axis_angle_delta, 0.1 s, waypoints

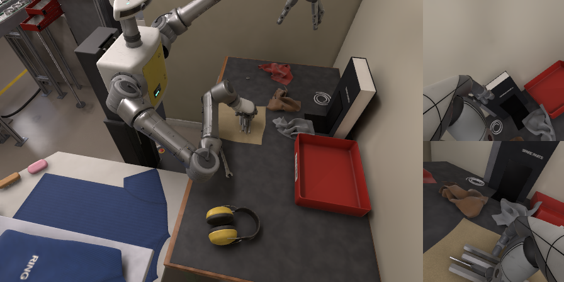R 539 21 957, -2 25 -97, 100 5 -1, 11, tips 17 32 122, 18 70 124, 7 47 80, -11 44 71. L 673 56 1408, 0 0 -100, -100 0 0, 104, tips 9 10 133, 25 -112 135, 6 -113 135, -11 -113 131. Base. Camera 561 -837 1820, -14 61 -78, 98 21 -1

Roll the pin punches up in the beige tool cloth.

right position: 0.4 -0.3 3.9; rotation: -0.87 -0.09 -0.48 0.1; gripper: 1.2; thumb: 0.0 0.0 0.0; index: 0.1 0.0 0.0; middle: 0.0 0.0 0.0; ring: 0.0 0.0 -0.1
left position: 0.0 -0.1 0.0; rotation: -0.30 -0.95 0.11 0.1
base: 0.0 0.0 0.0
